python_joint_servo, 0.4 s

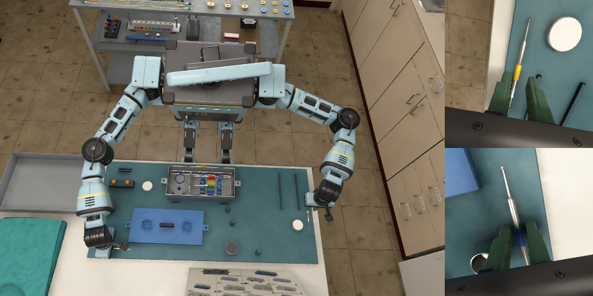R joints 103 34 -89 47 86 -79 -76, 649 -371 23, 1 0 -100, 100 -2 1, 20. L joints 94 74 -77 98 84 -83 22, 464 468 71, 1 -1 -100, -3 -100 1, 20. Torso joints 420. Base. Camera 892 14 1358, -48 4 -88, -2 100 5
right.servo_j([1.799, 0.586, -1.550, 0.815, 1.506, -1.372, -1.321])
right.gripper.move(0.020)
left.servo_j([1.642, 1.299, -1.342, 1.718, 1.461, -1.449, 0.382])
left.gripper.move(0.020)
torso.move(0.420)
base.move(0.000, 0.000, 0.000)

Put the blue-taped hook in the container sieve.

right.servo_j([1.799, 0.591, -1.550, 0.823, 1.506, -1.372, -1.317])
right.gripper.move(0.000)
